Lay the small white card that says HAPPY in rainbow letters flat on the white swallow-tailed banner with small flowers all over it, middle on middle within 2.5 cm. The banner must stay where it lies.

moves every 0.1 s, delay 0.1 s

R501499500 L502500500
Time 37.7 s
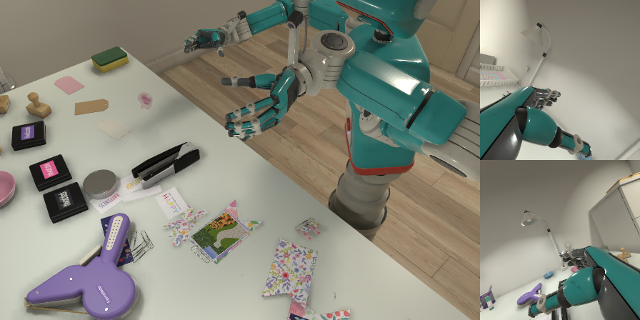C546 R485622458498503400405468501064t510492581i514569582m503570583r492570580l481569568e550624514 L500575350401505491491501600063t510508581i514431582m503430583r492430580l481431568e576587346

R501497500 L502497500
R502491500e499494498 L502491500e499490501
R502483500e500487498 L502483500e500482501
R502477500e499481498 L503477500500500501500e500476502
R502474500e499479498 L502474500e500474503
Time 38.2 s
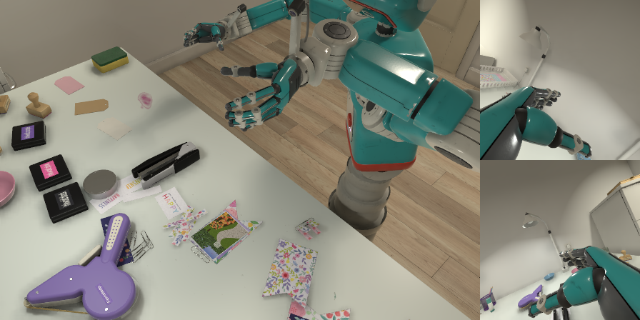C546 R485617458498503400405468501064t510492581i514569582m503570583r492570580l481569568e551621514 L501570350401505491491501600063t510508581i514431582m503430583r492430580l481431568e576584346

R501475500500500501500e499479498 L502475500e499474503
R501478500e499480497 L501478500e499476501
R501479500e499480497 L501479500e499476501
R501478500e499480498 L501478500e499476501
R502479500e499480498 L502479500e499476501
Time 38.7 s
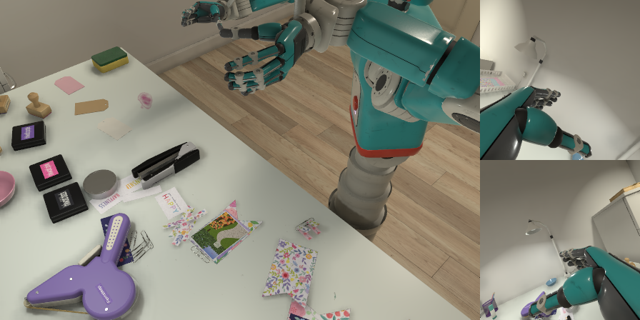C546 R485604458498503400406467501064t510492581i514569582m503570583r492570580l481569568e551609513 L501557350401504491491501600063t510508581i514431582m503430583r492430580l481431568e577571347

R501479500e499480497 L501479500e499476501
R501480500e499480497 L501480500e499476501
R501484500500500499500e499482497 L501484500e498478500
R501491500e499489497 L501491500e498485500
R501497500 L501498500500500499500
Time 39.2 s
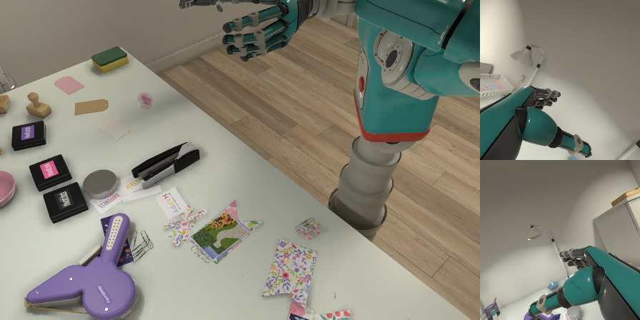C546 R485594458498503400405468501064t510492581i514569582m503570583r492570580l481569568e551599513 L501547350401504490490501600063t510508581i514431582m503430583r492430580l481431568e577559347

hold
hold
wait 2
Lm500501500
L501499500i499500500m500513499r500507501l500501501
Li497500500m500529490r500528496l501516505
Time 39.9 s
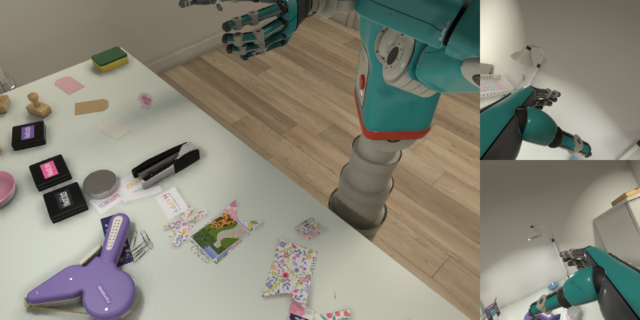C546 R485594458498503400405468501064t510492581i514569582m503570583r492570580l481569568e551598512 L501548350401505490491501600063t510508581i514431582m503430583r492430580l481431568e577557347

Li496500500m501537475r501542478l504536497
Lm501527471r502535465l505541479
Lr501516469l503527470
Ll501508476
Lm501501495l500500490
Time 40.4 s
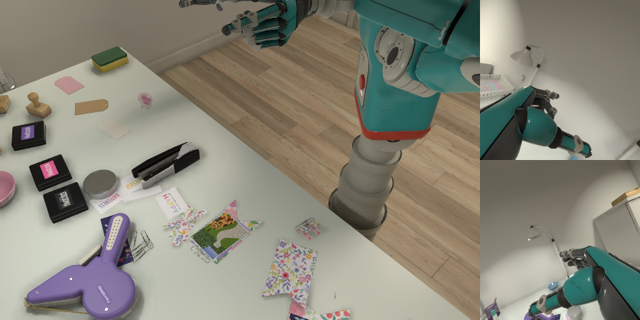C546 R485594458498503400405468501064t510492581i514569582m503570583r492570580l481569568e551598512 L500548350401505490491501600047t510508581i510431582m504470554r493474550l486475552e577557347

hold
L501501499501500500500r500500499l501500499
L498506497507502501500m500500499
L493515492517504501500e496508494
L488527488528507502500l500500499e495513491
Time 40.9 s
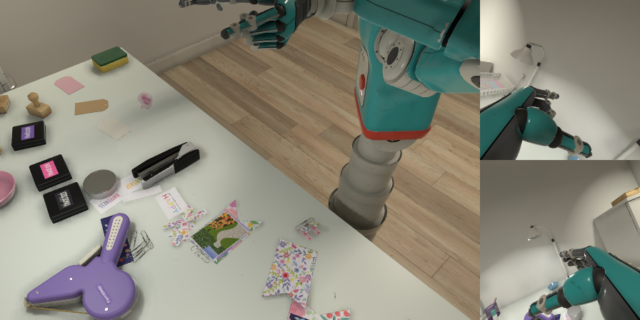C546 R485594458498503400405468501064t510492581i514569582m503570583r492570580l481569568e551598512 L500549350400505492492497600047t510508581i510431582m504471549r493473544l486475542e577558346

L483538487540509503500e493520488
L479548489552509504500l500500499e490527486
L476556494563508506500l500500499e487534486
L473561502573506507500e485540487
L471562510581502507500l500500499e480543491
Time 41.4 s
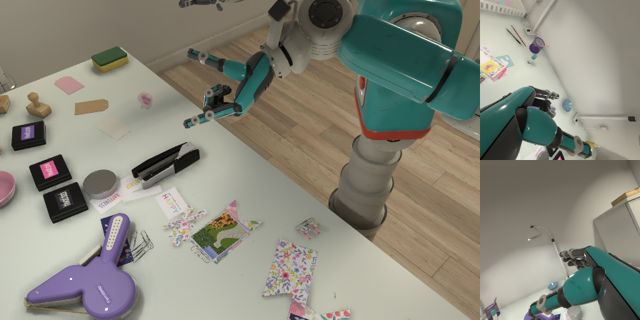C546 R485594458498503400405468501064t510492581i514569582m503570583r492570580l481569568e551598512 L489570345400498509508425565047t510508581i510431582m504471549r493473544l486475540e573571340

L471561516588497506500
L470560522592492504500e476552500
L470559526594488500500e472556508
L470558530593485496500e470552515
L472561531590481492500e471548522
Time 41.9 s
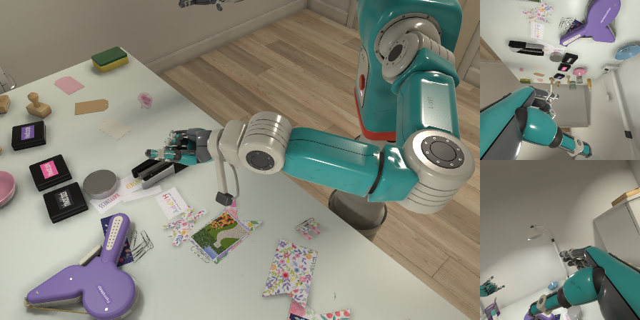C546 R485594458498504400405468501064t510492581i514569582m503570583r492570580l481569568e551598512 L472603354402491483519440422047t510508581i510431582m504471549r493473544l486475540e561596338

L475562534584478489500e471544528
L481563537575477486500e473538532
L488560539566477485500e475531534
L494556539556477484500e478525535
L499550538545478485500e481520533
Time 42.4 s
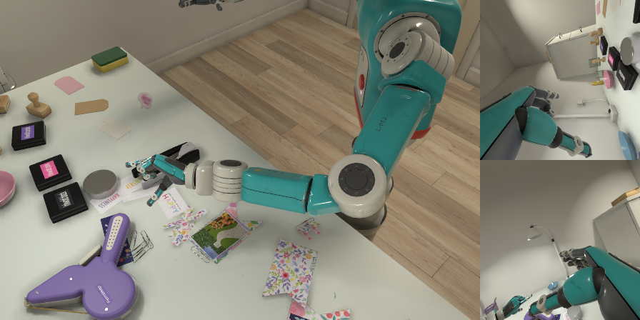C546 R484594458498503400405468501064t510492581i514569582m503570583r492570580l481569568e551598513 L460638372418552475555558441047t510508581i510431582m504471549r493473544l486475540e548617353

L503542534535481487500e484515530
L506533528526484489500e488510526
L507523522518488492500e491506521
L506515514511492495500e494504514
L503506506505496497500
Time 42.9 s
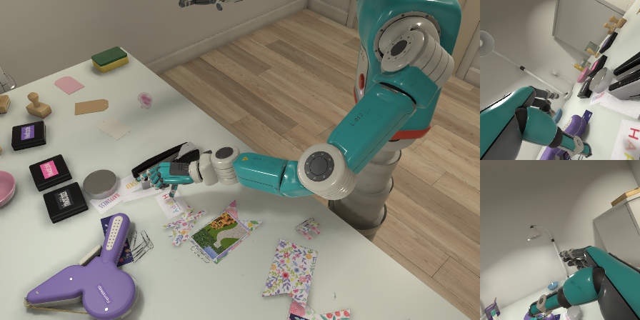C546 R485594458498503400405468501064t510492581i514569582m503570583r492570580l481569568e551598513 L461660389439579493579561502047t510508581i510431582m504471549r493473544l486475540e541625367

hold
L501499500
hold
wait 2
L502498499
L503498499
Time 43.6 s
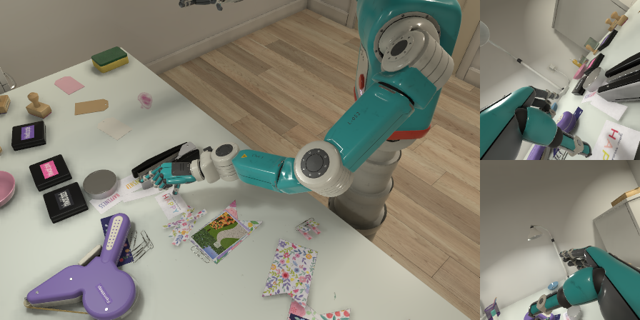C546 R485594458498503400405468501064t510492581i514569582m503570583r492570580l481569568e551598513 L462662391442581494581559508047t510508581i510431582m504471549r493473544l486475540e540625368

L503498499
hold
hold
hold
L500500500
L499502500
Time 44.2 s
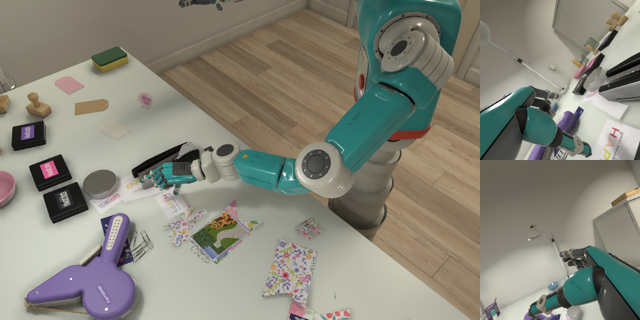C546 R485594458498503400405468501064t510492581i514569582m503570583r492570580l481569568e551598513 L462662391442581494581559508047t510508581i510431582m504471549r493473544l486475540e541625368

L498503501
L498503501
L498503501
L498503500
L498503501
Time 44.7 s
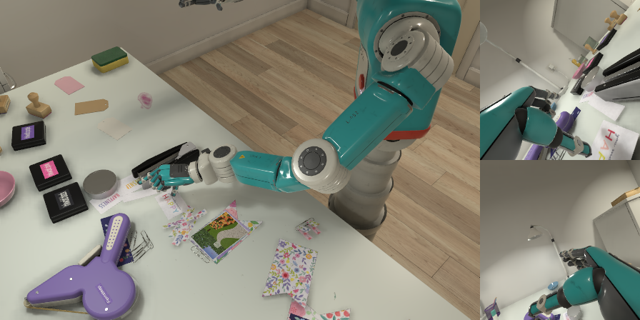C546 R484594458498503400405468501064t510492581i514569582m503570583r492570580l481569568e551598513 L460664391442581494581559508047t510508581i510431582m504471549r493473544l486475540e540626370

L498503501
L498503500
L498504501
L498504501
L498503501
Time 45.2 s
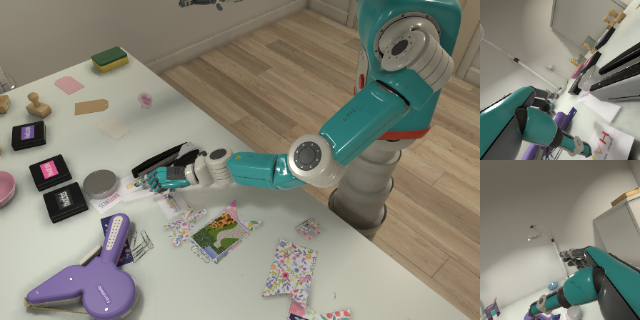C546 R485594458498503400405468501064t510492581i514569582m503570583r492570580l481569568e551598513 L458667392442581494581559508047t510508581i510431582m504471549r493473544l486475540e538626374

L498502500
L500503500
L501503500
L502503500
L502503499
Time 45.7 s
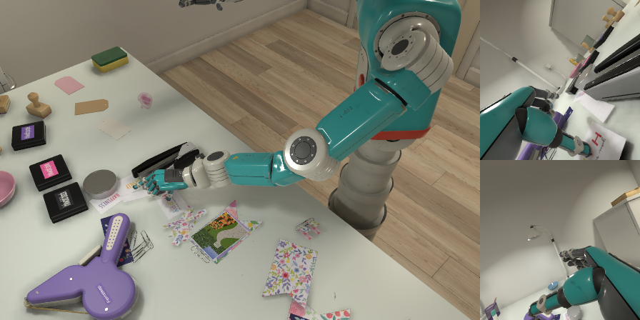C546 R485594458498503400405468501064t510492581i514569582m503570583r492570580l481569568e551598513 L457669392442581494581559508047t510508581i510431582m504471549r493473544l486475540e537627378

L503503499
L502498499
hold
hold
hold
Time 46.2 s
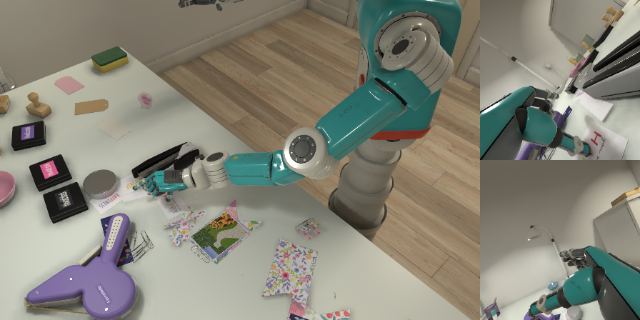C546 R484594458498503400405468501064t510492581i514569582m503570583r492570580l481569568e551598512 L457669392442581494581558508047t510507581i510431582m504471549r493473544l486475540e537627379

hold
hold
L503500500
L504501501
L506501503
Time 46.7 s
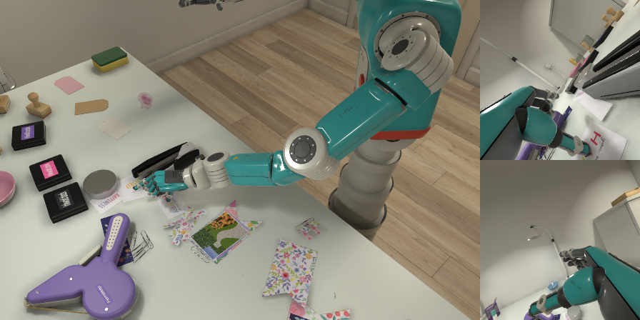C546 R485594458498503400405468501064t510492581i514569582m503570583r492570580l481569568e551598513 L457669392442581494581559508046t509506582i510431582m504471549r493473544l486475540e537627379

L506501505
L507500507t502505499
L509500508t504507498
L508500509t504508498
L506500510t505509497
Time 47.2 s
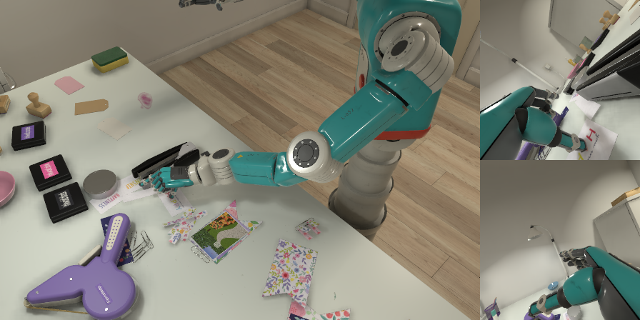C546 R485594458498503400405468501064t510492581i514569582m503570583r492570580l481569568e551598512 L460670395442581494581559508041t507502582i510431582m504471549r493473544l486475540e538628378

L504500510t505510497
L503500510t506510497
Lt506509498
Lt507508498
hold
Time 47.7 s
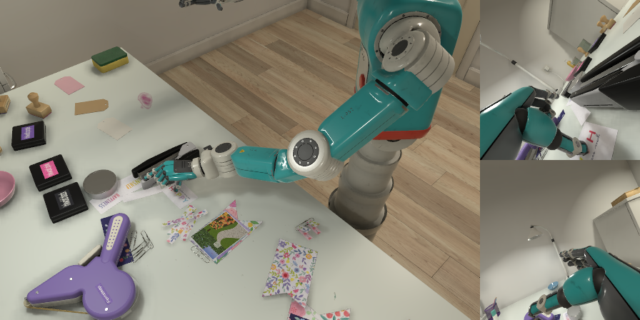C546 R485594458498503400405468501064t510492581i514569582m503570583r492570580l481569568e551598512 L461670400442581494581558507044t508505582i510431582m504471549r493473544l486475540e539629380

Lt508508498
hold
L502501501t508507498
hold
L504500502
L509500507t508508497
L515500512501501500500
L521500517501502500500
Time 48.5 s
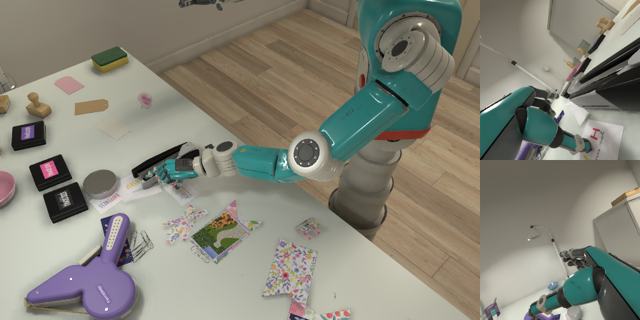C546 R484594458498503400405468501064t510492581i514569582m503570583r492570580l481569568e551598512 L462670401442581494581558507044t513505582i510431582m504471549r493473544l486475540e539630379

L525500521500503500500t502507498
L529501525500503500500t500505499
L531501528500504499500t499504499
L531501529500504499500t499504499e508507503
L530501529500504499500t499504498e507506506
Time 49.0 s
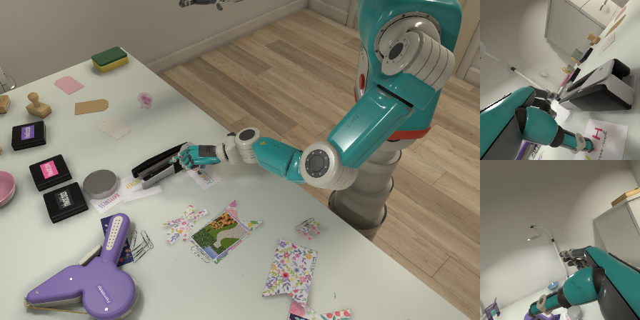C546 R485594458498503400405468501064t510492581i514569582m503570583r492570580l481569568e551598512 L475670413443582497582557503045t514506582i510431582m504471549r493473544l486475540e546634378

L529501528500504499500t499504499
L528501527501504499500
L526501525501503499500t500504499
L523501523500503499500
L519500520500503500500
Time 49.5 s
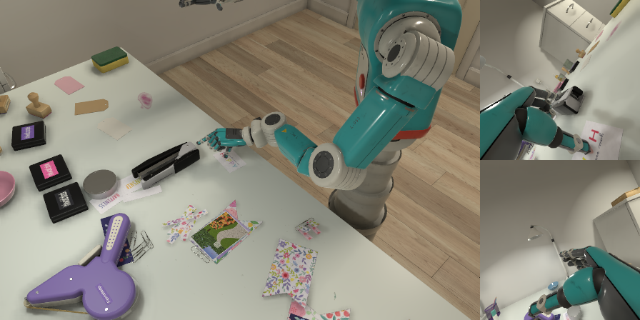C546 R485594458498503400405468501064t510492581i514569582m503570583r492570580l481569568e551598512 L489670427445583501583555498045t510505582i510431582m504471549r493473544l486475540e550637381

L516500517500503500500
L513501514500502499500
L510501510500502499500
L506500506
hold
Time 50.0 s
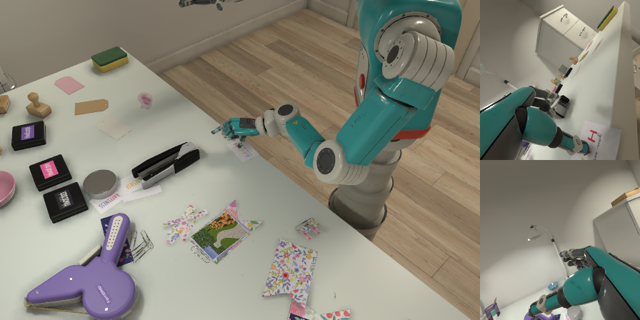C546 R485594459498503400405468501064t510492581i514569582m503570583r492570580l481569568e551598512 L497670436446584503584554494045t509506582i510431582m504471549r493473544l486475540e553639385

Lt503504499
Lt503503499
L502500499
L503501501
L504501502t502502499
L503499501
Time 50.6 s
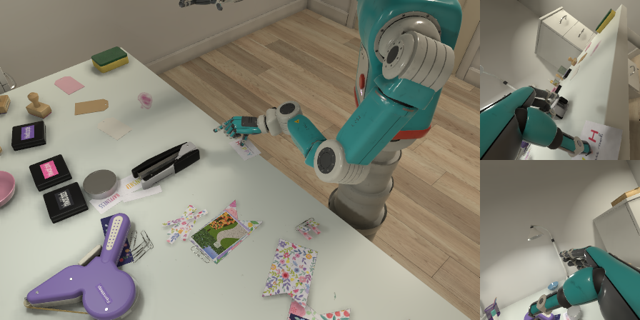C546 R485594459498503400405468501064t510492581i514569582m503570583r492570580l481569568e551598512 L498670437446584504584554494045t510506581i510431582m504471549r493473544l486475540e553640386

L501497499t502502500
L500492498
L500490498t498500500
L501493499t498499500
hold
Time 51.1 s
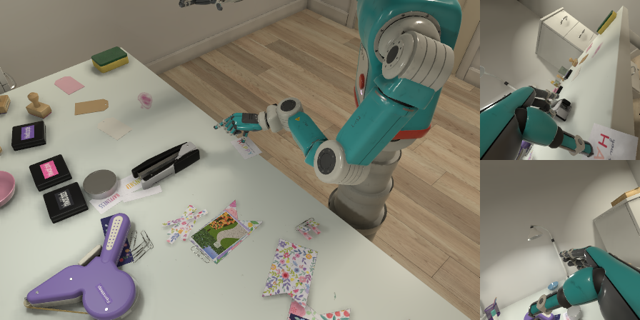C546 R485594459498503400405468501064t510492581i514569582m503570583r492570580l481569568e551598512 L498667437446584504584554494047t511508581i510431582m504471549r493473544l486475540e553640385

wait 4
L500500499
Le495498500
hold
hold
L519498505501500506500t500498501i500502501
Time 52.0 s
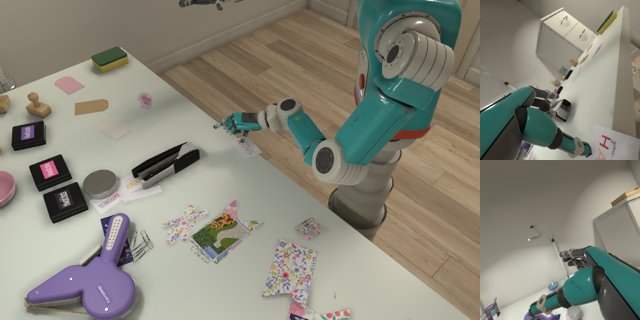C546 R485594459498503400405468501064t510492581i514569582m503570583r492570580l481569568e551598512 L498667437446584504584554494047t510508581i510431582m504471549r493473544l486475540e552639385

L537498510501500511500t500485501i500512501
L541499511501500512500
L534502509501500511500i500511500
L521510505501500512500t500492499i500510499
L511519501501500512500t500497500i501505500r500500499
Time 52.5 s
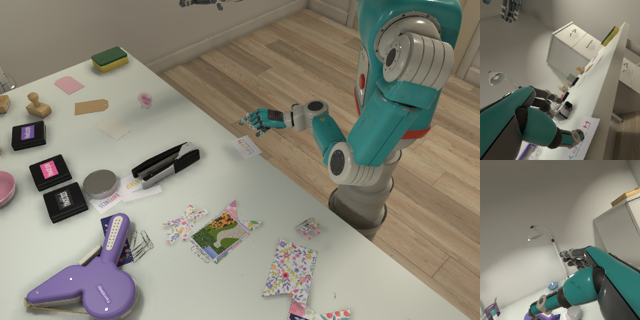C546 R485594459498503400405468501064t510492581i514569582m503570583r492570580l481569568e551598512 L512667442433574505574567495027t510494582i510443583m504471549r493473544l486475540e561643387

L506523499501500513500t501480496i502521496m500500498r500500498l501500499
L504523499501500512500t500497500i500503500m500500499r500500499l501500500
L496514500500500510500t500487497i501514497l500500499
L486503500500500507500t499506501i499493501m500500501r500500501l500499500
L483498500501500505500i499494501
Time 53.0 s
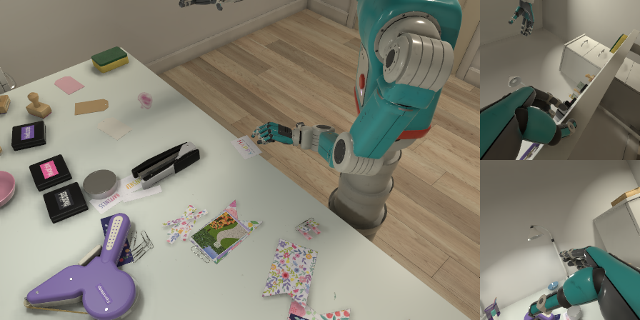C546 R485594459498503400405468501064t510492581i514569582m503570583r492570580l481569568e551598512 L514677442419558505558582496008t511482581i511457582m504471548r493473543l486475539e563643396

L486498499501500503500l500500501
L492498499500500502500
hold
hold
hold
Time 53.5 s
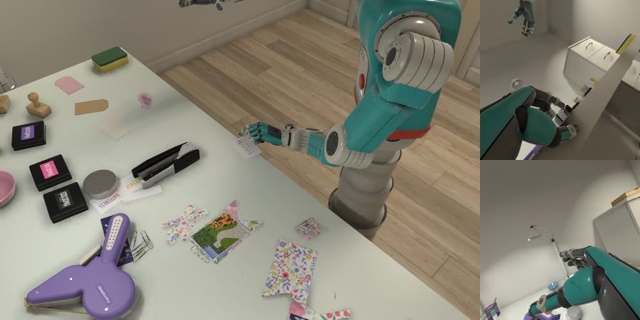C546 R485594459498503400405468501064t510492581i514569582m503570583r492570580l481569568e551598512 L508676443415553506553585496015t510487582i510451583m504471549r493473544l486474540e560642399

Lt500495500i500505500
hold
Li500505500
Lt500496500i500505500
Li500505500
Lt500497500i501505500
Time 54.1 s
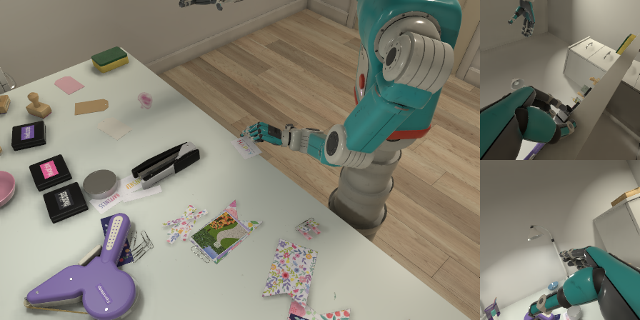C546 R485594459498503400405468501064t510492581i514569582m503570583r492570580l481569568e551598512 L508676443415553506553585496007t510481582i510458583m504471549r493473544l486474540e560642399

Lt500497500i501506500
Lt500496500i501506500
Lt500496500i500506499
Lt500496500i501506498
Lt500496500i501505498
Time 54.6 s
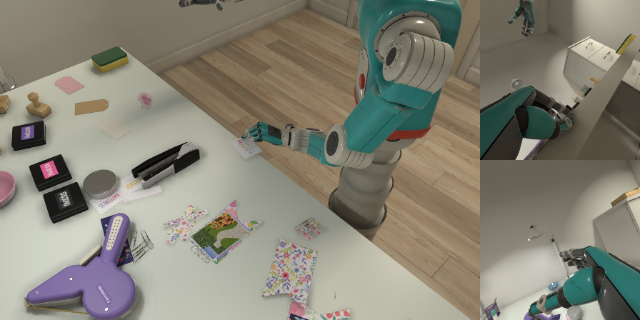C546 R485594459498503400405468501064t510492581i514569582m503570583r492570580l481569568e551598512 L508676443415553506553585496000t510477582i511465583m504471549r493473544l486474540e560642399

Lt500495500i501504499
Lt500494500
Lt500493499
Lt500492499
Li500506498
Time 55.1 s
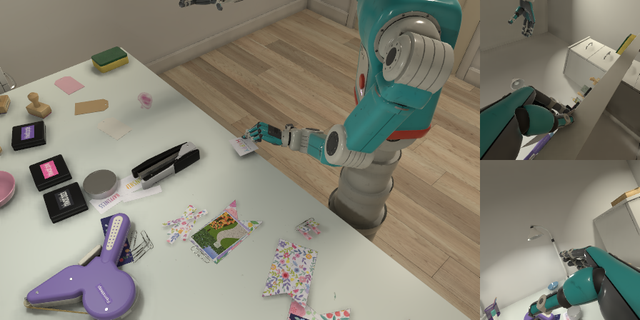C546 R485594459498503400405468501064t510492581i514569582m503570583r492570580l481569568e551598512 L508676443415553506553585496000t510474583i511465583m504471549r493473544l486474540e560642399

Li500502499
Lt501491498i501507498l500500499
Lt501489497i501508497m500500499r500500498
Lm500500498l501500498
L501499499
L501498499r500500498
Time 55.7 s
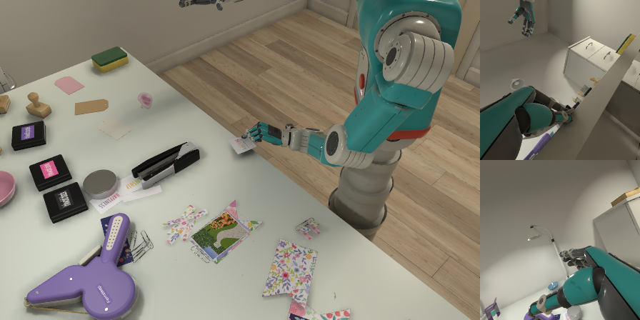C546 R485594459498503400405468501064t510492581i514569582m503570583r492570580l481569568e551598512 L508676443415553506553585496000t509472583i510464584m504470548r493473542l486474539e560642399

L501496499m500501498
L501493499l500499499
L500485499
L499474497e493499482
L495467493
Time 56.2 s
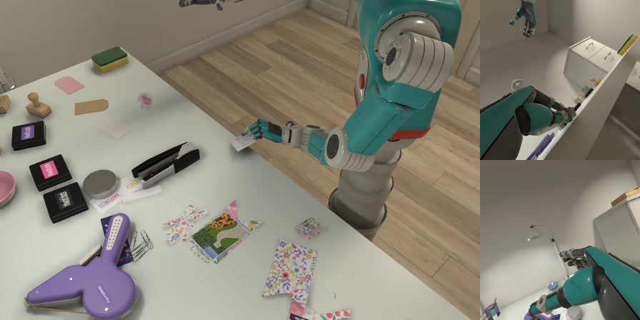C546 R485594459498503400405468501064t510492581i514569582m503570583r492570580l481569568e551598512 L508673443415553506553585496000t509472583i510463584m504471546r493473541l486474537e560642396

L488467487
L487474487
L493487492
hold
L501499499
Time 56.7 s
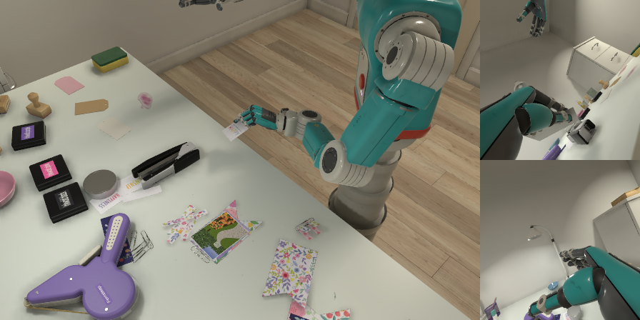C546 R484594458498503400405468501064t510492581i514569582m503570583r492570580l481569568e551598512 L503659438416553506553585496000t509472583i510463584m504471546r493473541l486473537e556641386

hold
L502500491500498500500
L505501476501495498500
L509500462501492497500
L511500453501490497500
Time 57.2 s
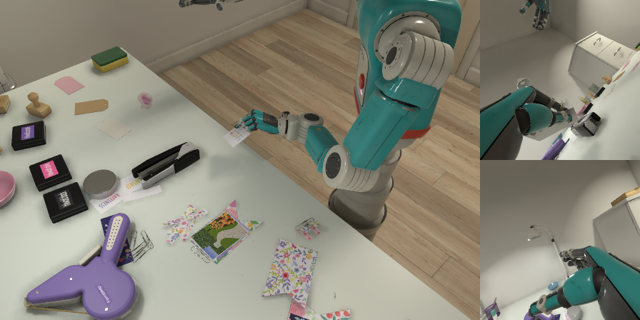C546 R485594459498503400405468501064t510492581i514569582m503570583r492570580l481569568e551598512 L504660432416555502555584499000t509472583i510463584m504471546r493473541l486473537e557641382

L511500449501488496500
L511499449501488496500e509490468
L510498449501488496500
L510498448501488496500
L511498448501488496500
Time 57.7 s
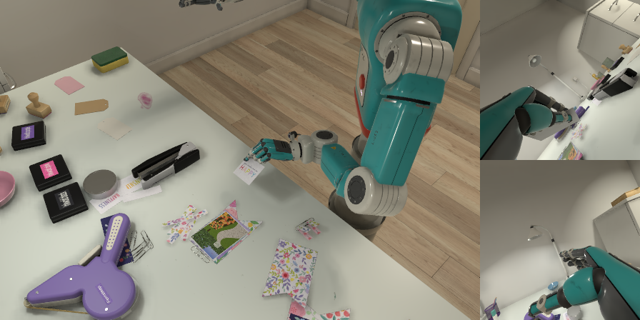C546 R485594458498503400405468501064t510492581i514569582m503570583r492570580l481569568e551598512 L510659404422561486560579513000t509472583i510463584m504471546r493473541l486473537e563636365

L511498449501488496500
L511498449501488496500
L511498449501488496500
L511499450501489496500e503473477
L510502451501489496500
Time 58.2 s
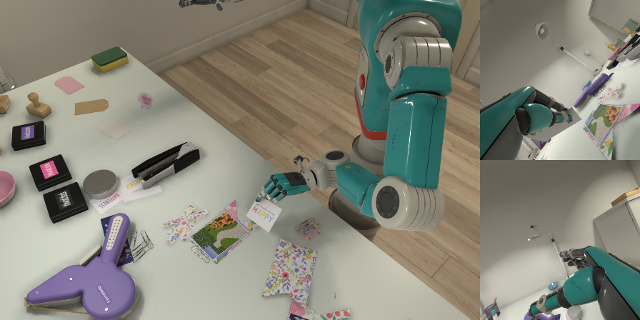C546 R485594458498503400405468501064t510492581i514569582m503570583r492570580l481569568e551598512 L515659376431567472561574528000t509472583i510463584m504471546r493473541l486473537e569625350

L509505454501489497500
L509508459501490497500
L508509466501492497500
L506508473500494498500
L504506483500496499500
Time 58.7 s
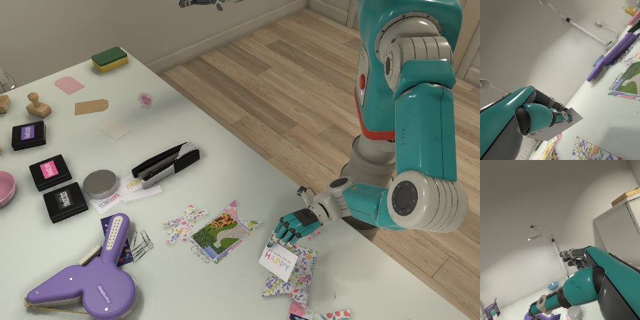C546 R485594458498503400405468501064t510492581i514569582m503570583r492570580l481569568e551598512 L519663354441571462560570539000t509472583i510463584m504471546r493473541l486473537e571614342

L503502492500498499500
hold
hold
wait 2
L501500501
L501500502
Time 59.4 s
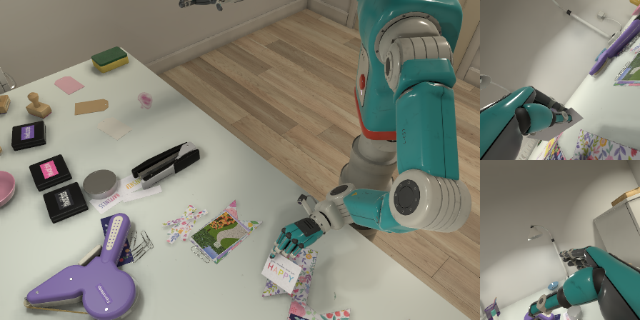C546 R485594458498503400405468501064t510492581i514569582m503570583r492570580l481569568e551598512 L520664351443572461559569541000t509472583i510463584m504471546r493473541l486473537e571613342

hold
hold
hold
L506504507
L511509512
L509510509
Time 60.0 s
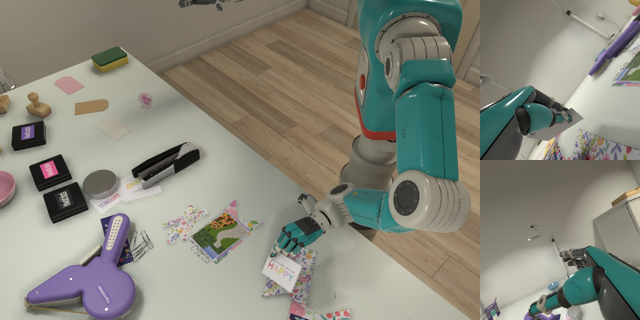C546 R485594458498503400405468501064t510492581i514569582m503570583r492570580l481569568e551598512 L521664352443572461559569541000t509472583i510463584m504471546r493473541l486473537e571615342

L504509504
L503508502
L504507502
L505506501
L505506501
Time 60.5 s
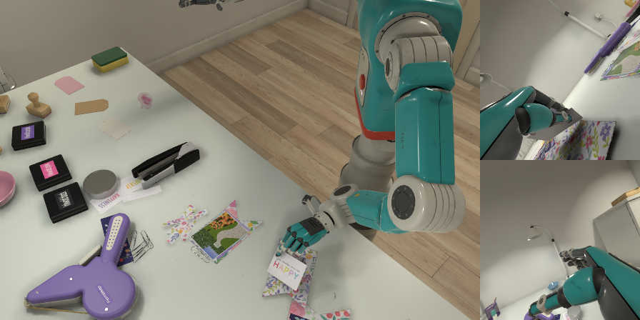C546 R485594458498503400405468501064t510492581i514569582m503570583r492570580l481569568e551598512 L524669355443572461559569541000t509472583i510463584m504471546r493473541l486473537e573619345

hold
L501501501
hold
hold
L501498500
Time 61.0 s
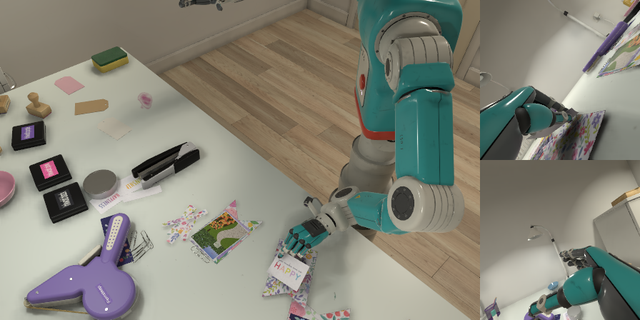C546 R485594458498503400405468501064t510492581i514569582m503570583r492570580l481569568e551598512 L525671356443572461559569541000t509472583i510463584m504471546r493473541l486473537e573620346

L502497500t501499500i500502500m500501500r500500501l500500501
L503497501t501515501i499487501m500500501
L504496502t501525499i499478499r500501502
L505495503t501525499i500477499m500500503r500500501l500500501
L507494505i500486498m500500501r500500501l500500501
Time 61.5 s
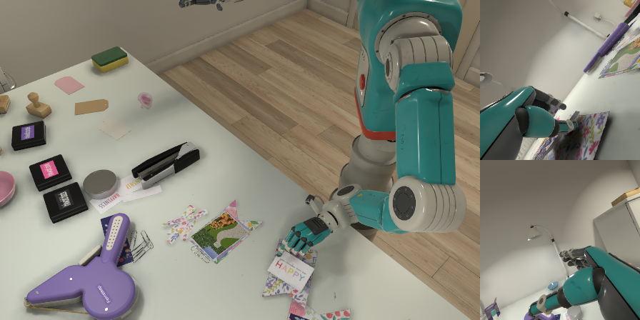C546 R485594458498503400405468501064t510492581i514569582m503570583r492570580l481569568e551598512 L526670356443572461559569541017t510487584i510449584m504471547r493474542l486474538e573620345

L509491506m500500502r500500501
L511487507r500500501
L512480508
L512473508l501501501
L511467507
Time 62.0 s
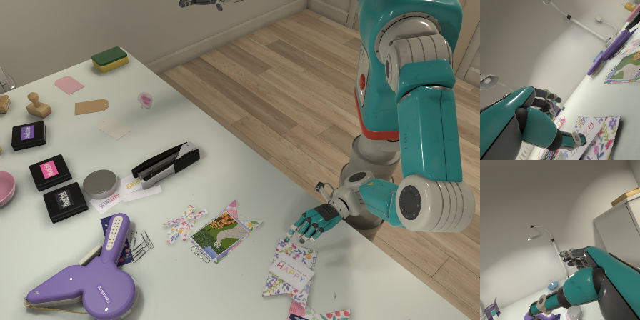C546 R485594458498503400405468501064t510492581i514569582m503570583r492570580l481569568e551598512 L531662360443572461560569541033t510499582i510440582m504471549r493474543l486474539e575617344

L510466507
L507470505
L505477503
L503487502
hold
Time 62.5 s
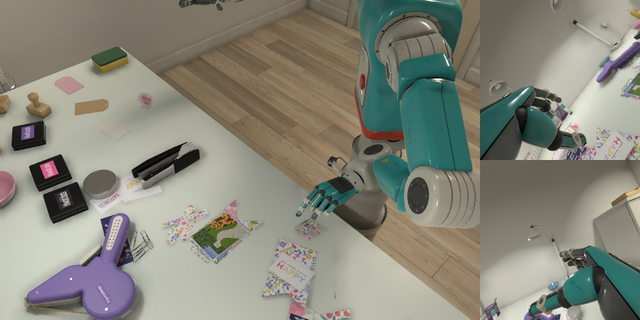C546 R485594458498503400405468501064t510492581i514569582m503570583r492570580l481569568e551598512 L534648362443572461560569541034t510499582i510440582m504471549r493474543l486474539e574608340

L501499500
hold
hold
hold
hold
